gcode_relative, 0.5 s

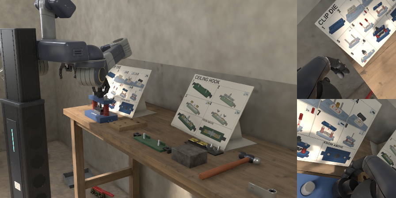R 413 112 149, 0 -1 -100, 77 -64 1, 35, tips 16 21 124, 24 70 125, 6 71 126, -10 43 56, -22 42 51. L 448 449 203, 0 0 -100, -91 42 0, 70, tips 15 -4 125, 24 -89 126, 7 -89 126, -10 -40 66, -22 -39 59. Base. Camera -814 -1274 526, 75 63 -22, 64 -77 0

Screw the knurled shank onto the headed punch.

T1 G91 G1 X0.0 Y0.0 Z0.0 A0.0 B0.0 C0.0 S49.0
T1 M100 (thumb) -0.2 -12.7 1.1
T1 M100 (index) 0.6 11.2 0.7
T1 M100 (middle) 0.1 10.1 0.8
T1 M100 (ring) 0.4 -1.0 3.2
T1 M100 (little) -0.5 -1.0 3.1
T2 G91 G1 X0.0 Y0.0 Z0.0 A0.0 B0.0 C0.0 S70.8
